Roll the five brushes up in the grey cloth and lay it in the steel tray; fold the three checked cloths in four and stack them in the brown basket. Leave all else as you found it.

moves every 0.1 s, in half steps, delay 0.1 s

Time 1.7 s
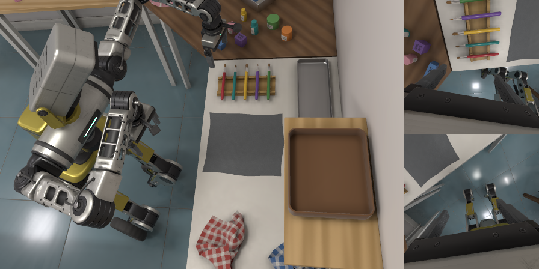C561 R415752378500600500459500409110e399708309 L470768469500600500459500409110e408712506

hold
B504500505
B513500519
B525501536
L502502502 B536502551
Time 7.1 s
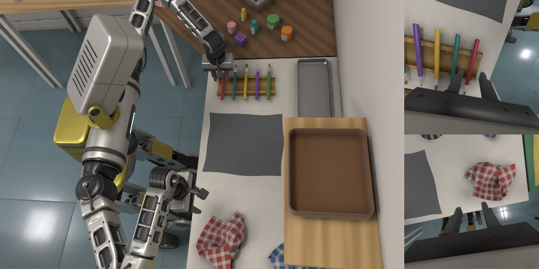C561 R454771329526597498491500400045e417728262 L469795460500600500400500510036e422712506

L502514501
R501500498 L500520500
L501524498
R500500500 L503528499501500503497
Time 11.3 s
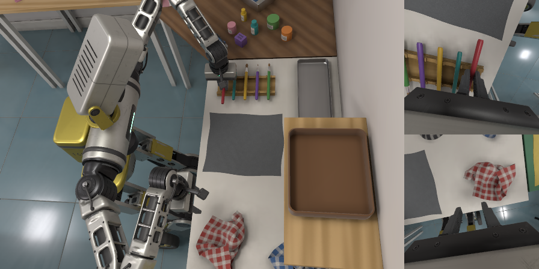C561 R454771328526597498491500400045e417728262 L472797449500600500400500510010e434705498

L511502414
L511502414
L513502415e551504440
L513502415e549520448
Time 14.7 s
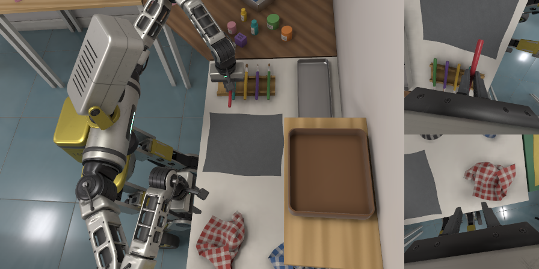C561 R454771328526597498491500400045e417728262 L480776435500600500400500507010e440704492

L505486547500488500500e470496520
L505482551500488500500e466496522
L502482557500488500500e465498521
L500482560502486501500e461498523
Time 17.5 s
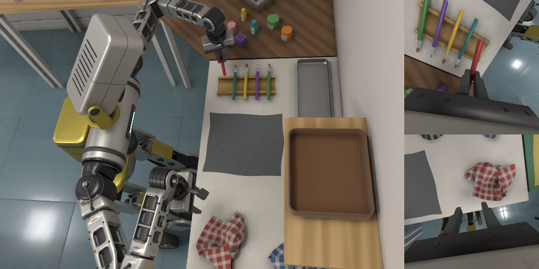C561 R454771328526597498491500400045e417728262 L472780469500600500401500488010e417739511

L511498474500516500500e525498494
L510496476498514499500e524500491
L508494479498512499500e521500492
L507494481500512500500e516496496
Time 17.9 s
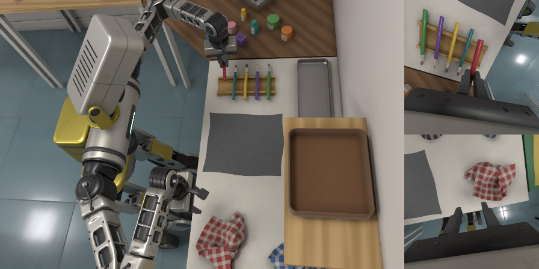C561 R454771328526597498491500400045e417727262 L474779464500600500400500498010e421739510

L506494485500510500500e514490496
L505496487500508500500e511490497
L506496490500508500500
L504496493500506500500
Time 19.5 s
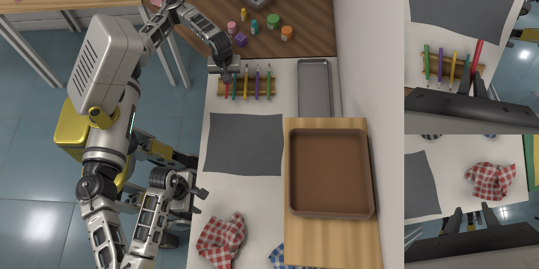C561 R454771328526597498491500400045e417727262 L477783444500600500400500510010e436740503

L504530414
L504528414
L504528414
L504528414
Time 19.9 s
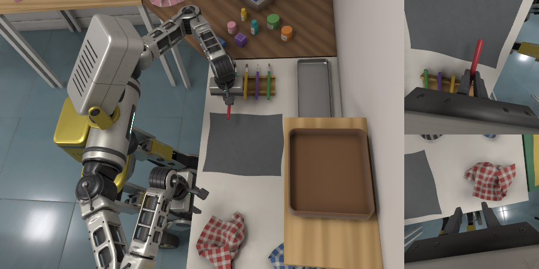C561 R454771328526597498491500400045e417727262 L478789426500600500400500510010e449744491

L503530416
L502530418
L500534424
L501536431
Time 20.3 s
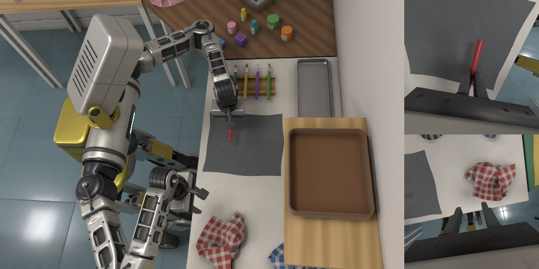C561 R454771328526597498491500400045e417727262 L478795407500600500400500510010e459749476

L501536447
L500532461
L500526477
L500520488
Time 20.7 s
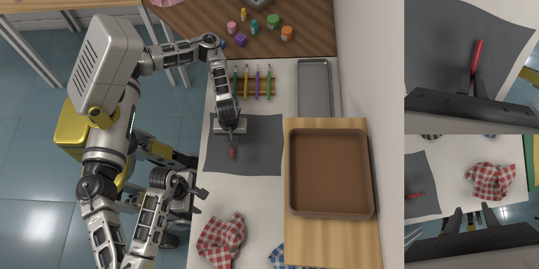C561 R454771328526597498491500400045e417727262 L478803395500600500400500509010e463754465

L500510496
hold
hold
hold
L500500500
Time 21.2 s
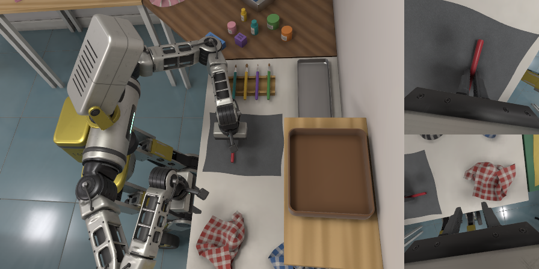C561 R454771328526597498491500400045e417727262 L478806393500600500400500510010e463755464

L500502500
L500504500
L500506500
L500506500
L500506500
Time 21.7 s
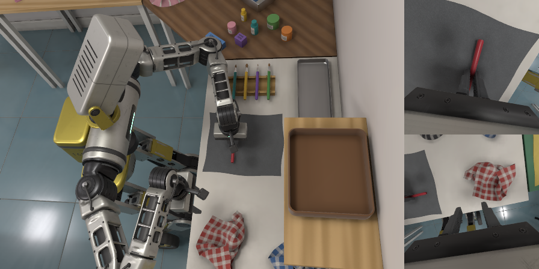C561 R454771328526597498491500400045e417727262 L478807393500600500400500510010e463756464

L500504500
L500504500
L500506500e501496503
L500506500
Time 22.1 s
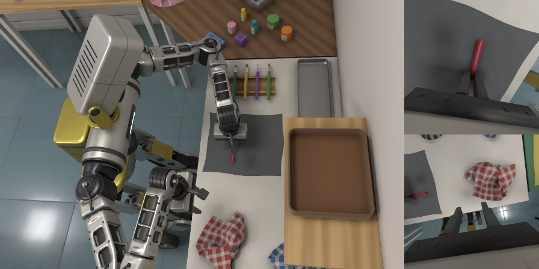C561 R454771328526597498491500400045e417727262 L478808393500600500400500510010e463756464

L500504500
L500504500
L500506500
L500508500
L500500500
hold
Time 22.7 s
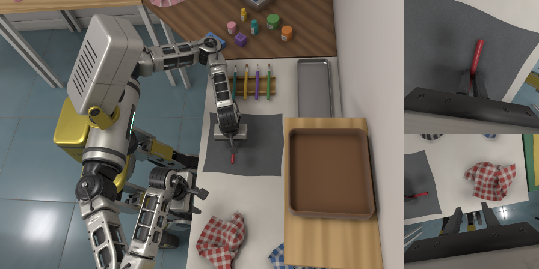C561 R453771328526597498491500400045e417727262 L478808393500600500400500510010e463756464

hold
hold
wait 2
L500500500500500500510
hold
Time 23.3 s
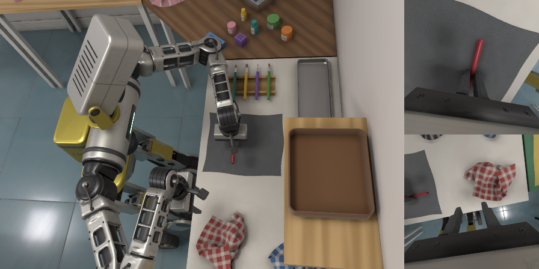C561 R454771328526597498491500400045e417727262 L478808393500600500400500510010e463756464

hold
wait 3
L499492502
L500482504
L501470510
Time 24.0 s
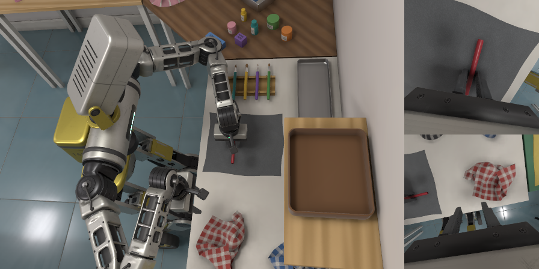C561 R454771328526597498491500400045e417727262 L478808393500600500400500510020e463756464

L502460517
L501456533
L502456545499500502503
L504462560
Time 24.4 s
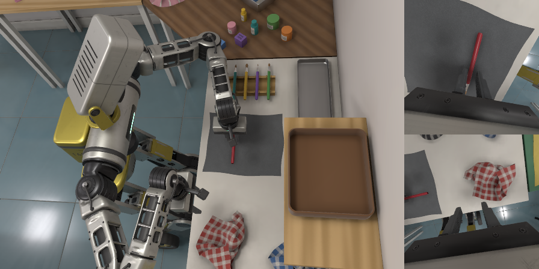C561 R454771328526597498491501400045e417727262 L478800398500600500400500510020e463752468

L504472572
L504486581
L503494585500500500504
L503500585
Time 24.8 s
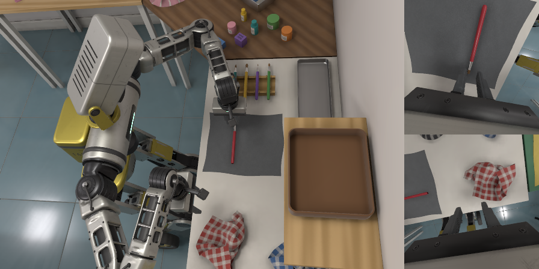C561 R454771328526597498491501400045e417727262 L479794413500600499400500509023e457748481

L505500586
L504500588
L504500588502500501505
L504502588
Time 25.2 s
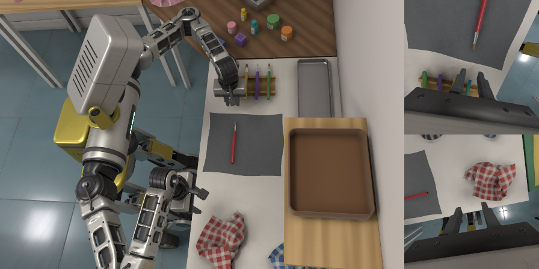C561 R454771328526597498491501400045e417727262 L480793432500600499400500509027e445746495

L503504585
L504510576
L503516567
L502526552
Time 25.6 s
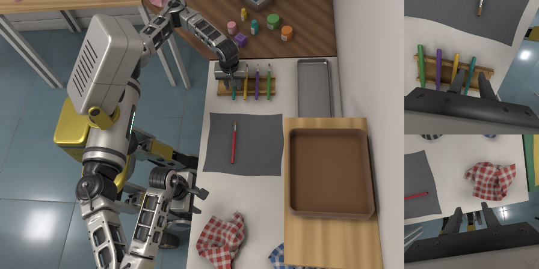C561 R454771328526597498491501400045e417727262 L481794450499600500400499510032e433743504

L501532538500500500503
L501536522
L501532510
L501524503
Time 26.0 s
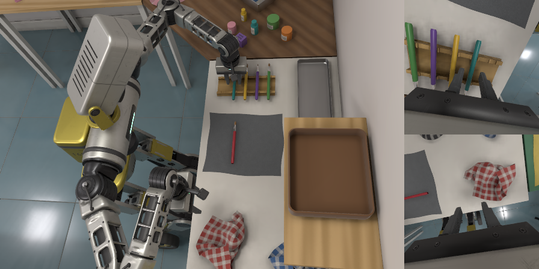C561 R454771328526597498491501400045e417727262 L481801459499600499400499510035e428743507

L500514500e499496502
hold
hold
L500500500
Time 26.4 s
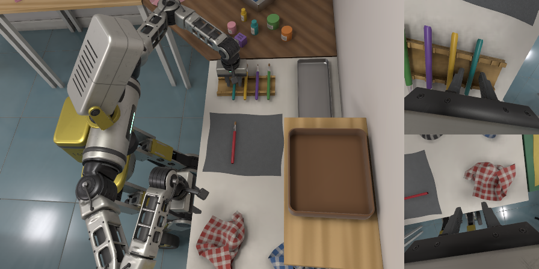C561 R454771328526597498491500400045e417727262 L481805459499600499400500510035e427743507

hold
L500500500500500500497
hold
L500500500500500500497
hold
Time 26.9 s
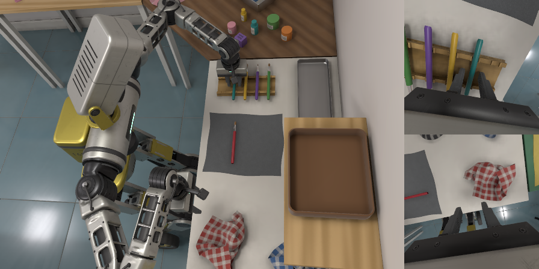C561 R454771328526597498491500400045e417727262 L481804459499600499400499510029e428743507

L500500500500500500497
hold
L500500500500500500497
hold
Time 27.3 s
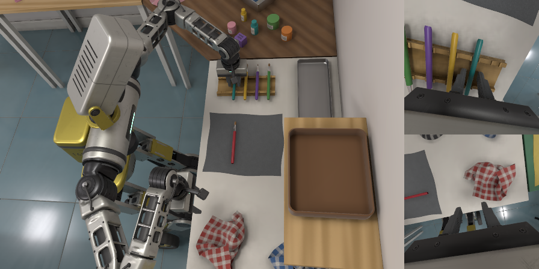C561 R454771328526597498491500400045e417727262 L481804459499600499400499510023e428743507

L500500500500500500497
hold
L500500500500500500497
hold
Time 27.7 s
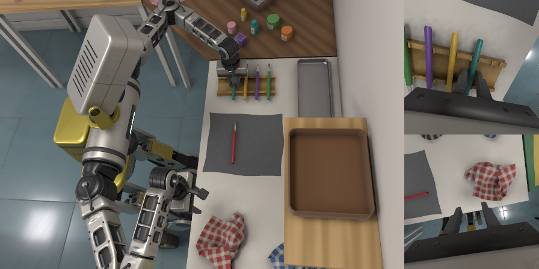C561 R454771328526597498491500400045e417727262 L481804459499600499400499510017e428743507

L500500500500500500497
hold
L500500500500500500497
hold
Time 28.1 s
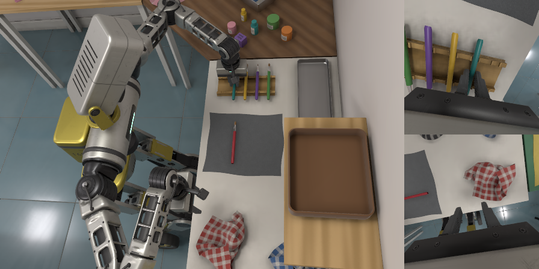C561 R454771328526597498491500400045e417727262 L481804459499600500400499510011e428743507

L500500500500500500497
hold
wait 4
L500492500
L500484500
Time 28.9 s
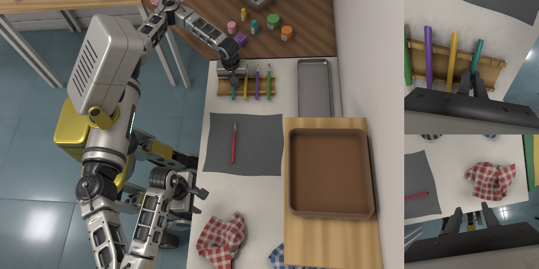C561 R454771328526597498491500400045e417727262 L481804459499600499400499510010e428743507

L500474493
L499468486
L498466471
L496470459
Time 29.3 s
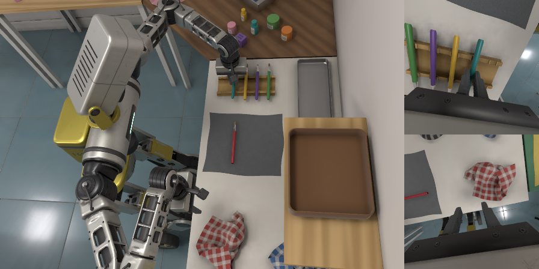C561 R454771328526597498491500400045e417727262 L481799458500600500400500510010e428742507

L496478444
L494488431
L493496422
L493498417
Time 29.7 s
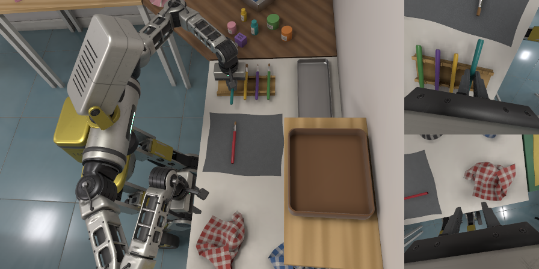C561 R454771328526597498491500400045e417727262 L480795446499600500400499510010e435744503

L493500417
L493500417e554506451
L492500419
L492500419501500498500
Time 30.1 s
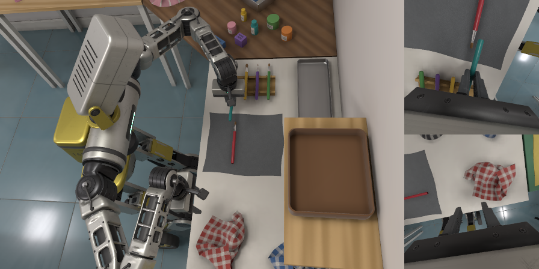C561 R454771328526597498491500400045e417727262 L478794428500600500400500510010e447747493

L492502419
L494504420
L493512424
L493518429
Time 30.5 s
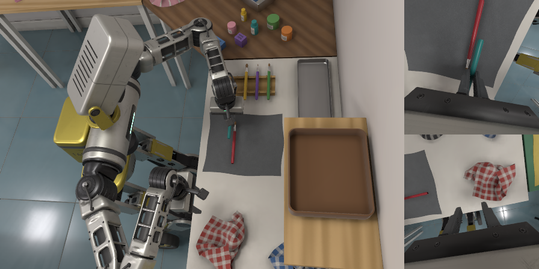C561 R454771328526597498491500400045e417727262 L477795410500600500400500510010e458749479

L494526439
L496532451
L497532466
L499528478
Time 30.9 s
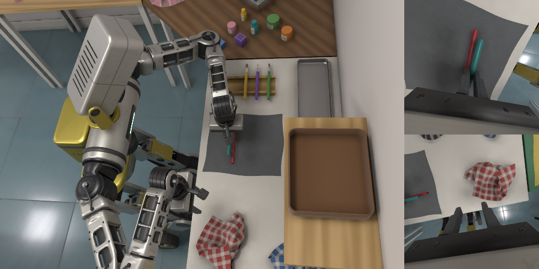C561 R454771328526597498491500400045e417727262 L476800397500600501400500510010e463753467

L499520490
L499512497
hold
L500502500
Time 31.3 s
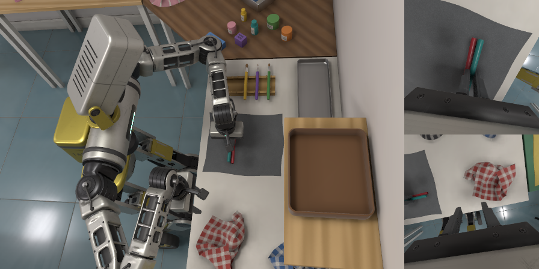C561 R454771328526597498491500400045e417727262 L475805394500600500400500510010e463755464

hold
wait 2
L500502500
hold
L502502501
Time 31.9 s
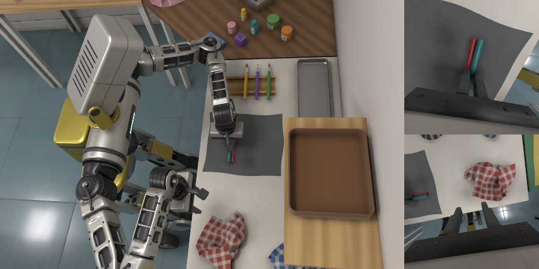C561 R454771328526597498491500400045e417727262 L475805394500600500400500510010e463755465

hold
hold
hold
L500500500500500500510
hold
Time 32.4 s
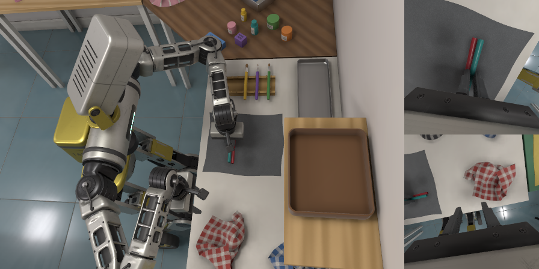C561 R454771328526597498491500400045e417727262 L476805394500600500400500510010e463755465

hold
hold
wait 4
L499492502
L500484504
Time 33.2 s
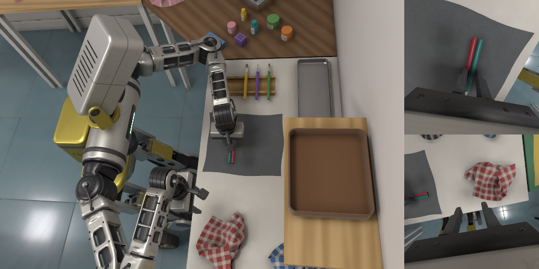C561 R454771328526597498491500400045e417727262 L476805394500600500400500510020e463755465

L503474511
L507466520
L509462536
L512464551500500500503
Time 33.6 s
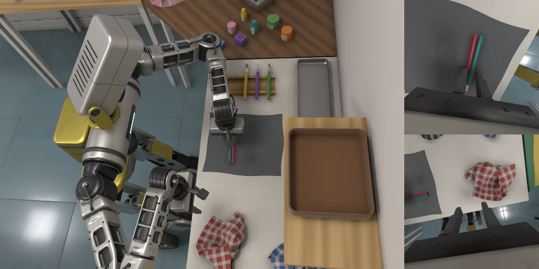C561 R454771328526597498491501400045e417727262 L476800396500600500400500510020e463753467

L517470563
L519480574
L521490579e466480561
L522498582499500502504
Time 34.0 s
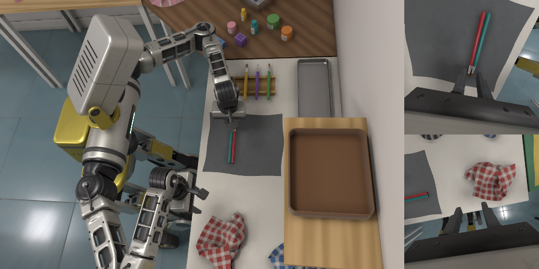C561 R454771328526597498491501400045e417727262 L480794410501600500400501510023e458749478

L522500582
L523500583502500501500
L523500583
L522500585500500500505
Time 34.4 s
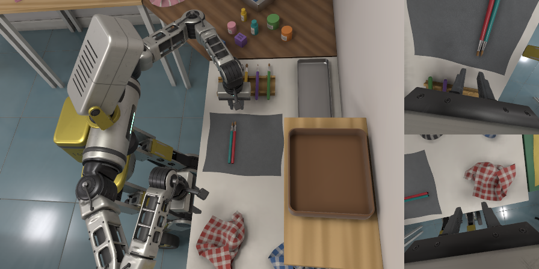C561 R454771328526597498491501400045e417727262 L484793428500600500400500510027e450746490

L521500584
L522502582
L520510572
L517518563
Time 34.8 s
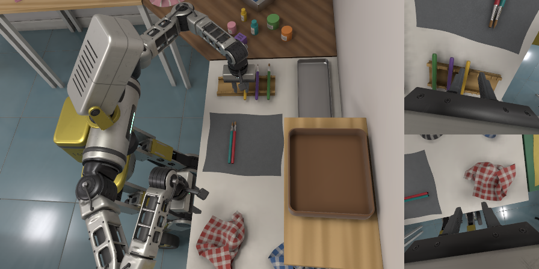C561 R454771328526597498491501400045e417727262 L490794448500600499400500510032e439744500

L513528549
L509534536501500498503
L505534519
L502532508
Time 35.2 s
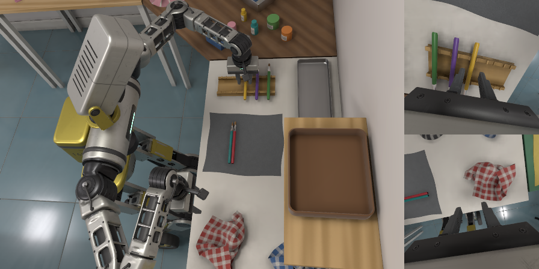C561 R454771328526597498491501400045e417727262 L492800458500600500400500510035e435745502

L502522501
L500514500
hold
hold
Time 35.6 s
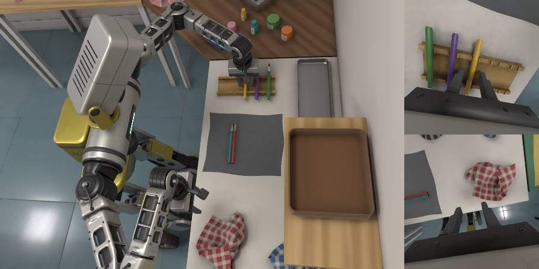C561 R454771328526597498491500400045e417727262 L492804458500600500400500510035e435746502

hold
L500500500500500500497
hold
L500500500500500500497
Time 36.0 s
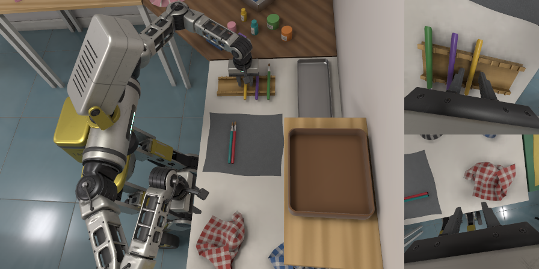C561 R454771328526597498491500400045e417727262 L492804458500600500400500510032e435746502

hold
L500500500500500500497
hold
L500500500500500500497
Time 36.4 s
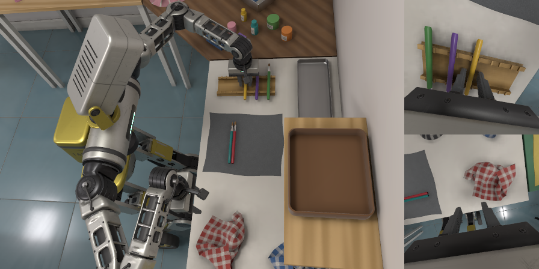C561 R454771328526597498491500400045e417727262 L492804458500600500400500510026e435746502

hold
L500500500500500500497
hold
L500500500500500500497
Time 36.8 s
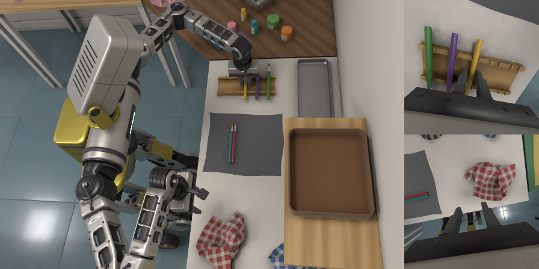C561 R454771328526597498491500400045e417727262 L492804458500600500400500510020e435746502

hold
L500500500500500500497
hold
L500500500500500500497
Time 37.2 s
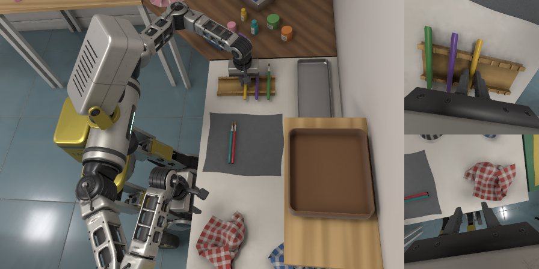C561 R454771328526597498491500400045e417727262 L492804458500600500400500510014e435746502

hold
L500500500500500500497
hold
hold
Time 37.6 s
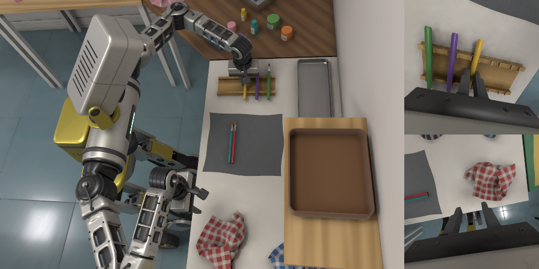C561 R454771328526597498491500400045e417727262 L492804458500600500400500510010e435746502

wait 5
L500492500
L499482497
L498474492
L496468486
L493468473e513486494
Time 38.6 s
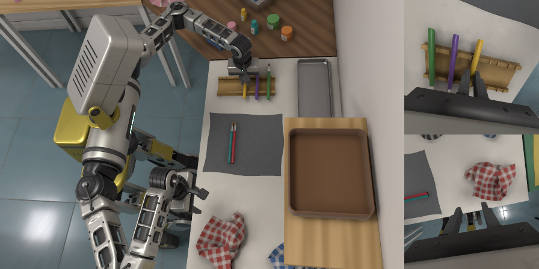C561 R454771328526597498491500400045e417727262 L492800457500600500400500510010e436745502

L486470460
L479478444
L477488433
L474496425
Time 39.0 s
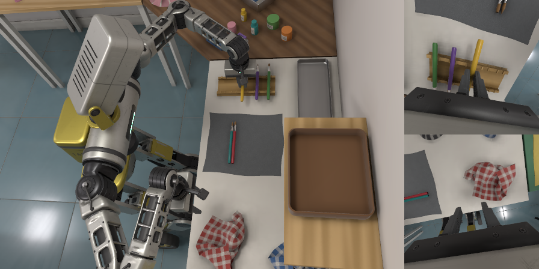C561 R454771328526597498491500400045e417727262 L489795449500600500400500510010e439744500

L475500420
L473500419
L472500421
L474500422
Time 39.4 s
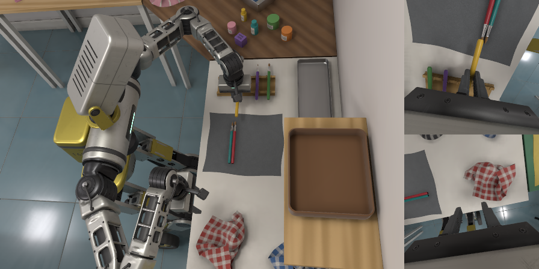C561 R454771328526597498491500400045e417727262 L483794430500600500400500510010e449747491

L474500422
L473502419
L475504420e540506440
L477510424e535508440
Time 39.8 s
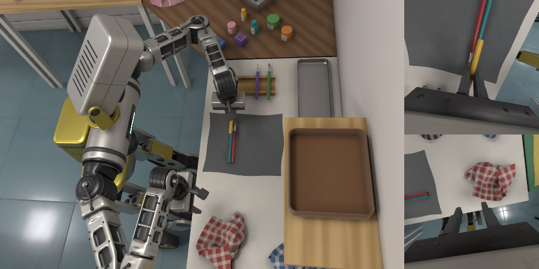C561 R454771328526597498491500400045e417727262 L478794414500600500400500510010e455749482

L480518431e529512443
L483528442499500502500
L489532452
L494530466
